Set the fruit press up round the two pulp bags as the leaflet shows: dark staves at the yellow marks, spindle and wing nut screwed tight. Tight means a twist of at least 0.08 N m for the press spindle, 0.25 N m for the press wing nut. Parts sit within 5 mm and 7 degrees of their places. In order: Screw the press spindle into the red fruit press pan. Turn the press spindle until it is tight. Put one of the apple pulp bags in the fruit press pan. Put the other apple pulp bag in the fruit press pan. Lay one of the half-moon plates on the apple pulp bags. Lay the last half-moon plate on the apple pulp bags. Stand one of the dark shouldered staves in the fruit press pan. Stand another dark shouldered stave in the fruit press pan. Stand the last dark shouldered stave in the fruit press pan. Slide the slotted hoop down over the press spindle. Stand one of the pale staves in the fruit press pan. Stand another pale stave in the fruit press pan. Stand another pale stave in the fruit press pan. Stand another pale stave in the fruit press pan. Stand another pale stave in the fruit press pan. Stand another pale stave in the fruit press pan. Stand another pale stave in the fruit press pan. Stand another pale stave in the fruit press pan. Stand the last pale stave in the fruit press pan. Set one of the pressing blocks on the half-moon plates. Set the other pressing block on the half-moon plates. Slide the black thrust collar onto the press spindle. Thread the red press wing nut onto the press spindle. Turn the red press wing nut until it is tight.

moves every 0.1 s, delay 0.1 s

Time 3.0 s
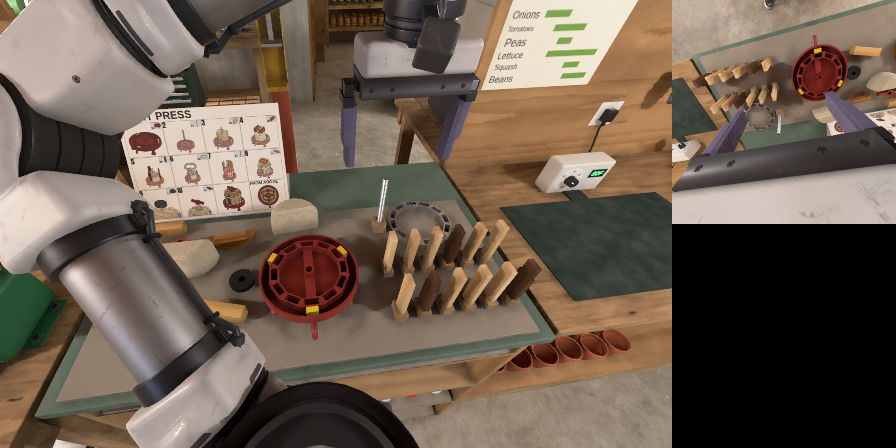C546 R519551329500600500401500486110e442528300

R505516532500470500460e508505512
R505515530501464500500e508509516
R504514528501462500460e507506512
R504513526501461500460e507508513
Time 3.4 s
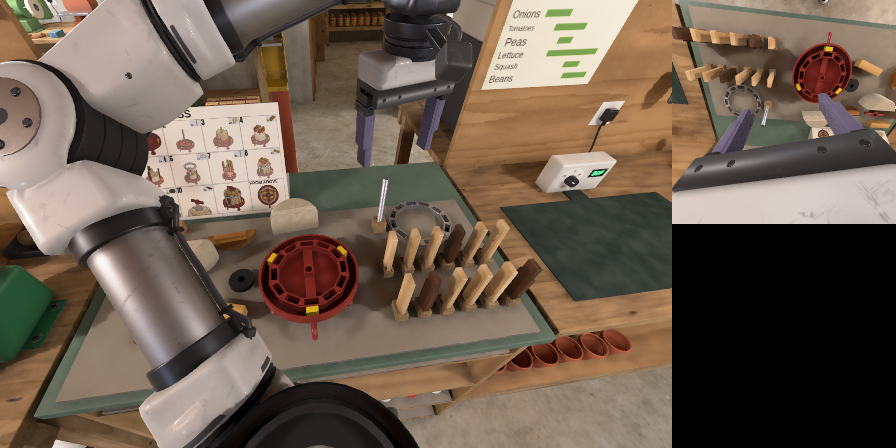C546 R521557341500600499413500451084e445530305

R504513525501461500465e508505511
R505513525501462499500e508504510
R505513526501462499500e508506511
R504513525500461500500e509504510
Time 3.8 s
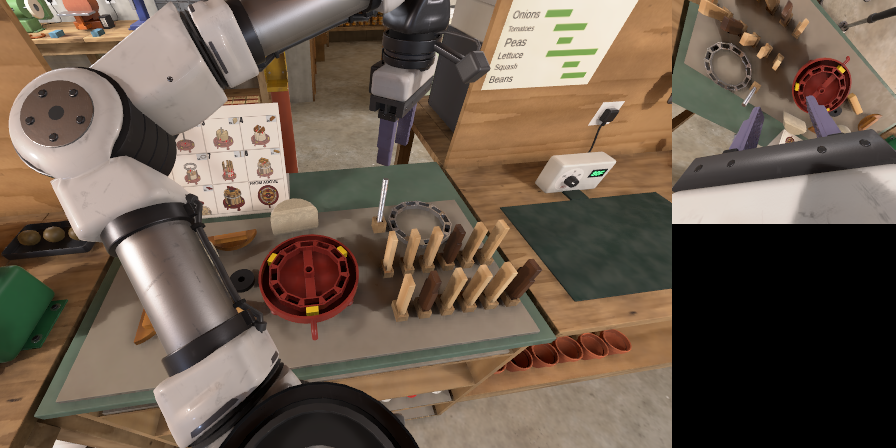C546 R523563352500600500453500412053e448532310

R504513526500461500500e510505511
R504513526501462500500e510508512
R504514526501462500500e510505510
R505516527501461500500e511503509
